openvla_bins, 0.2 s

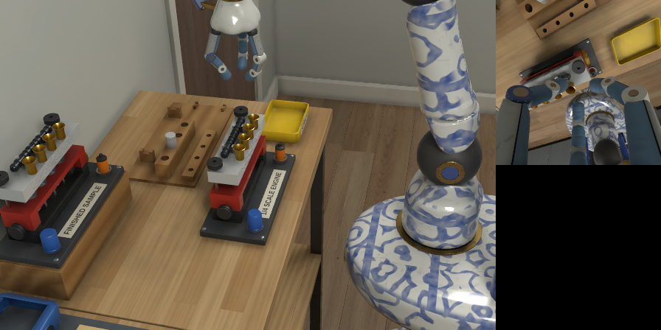R -16 -179 1318, 5 80 59, 94 -24 24, 33, tips 0 -25 147, 21 12 146, -21 12 146. Base. Camera 872, -5 -80 -60

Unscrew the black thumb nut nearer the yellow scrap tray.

128 128 128 128 128 128 60 128 128 128 128 128 128 128 128 128 128 128 128
